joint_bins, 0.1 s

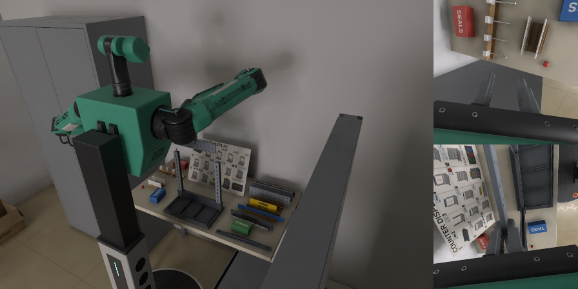R joints 105 23 -117 126 80 -66 14, 429 -54 426, 14 0 -99, -99 0 -14, 7. L joints 10 64 -44 121 34 -64 -38, 448 350 236, 35 -1 -94, -94 2 -35, 36. Torso joints 923. Base. Camera -706 -856 1149, 76 44 -48, 49 -87 -4

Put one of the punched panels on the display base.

127 129 126 131 124 128 131 0 128 128 128 128 128 128 128 83 128 128 128 128
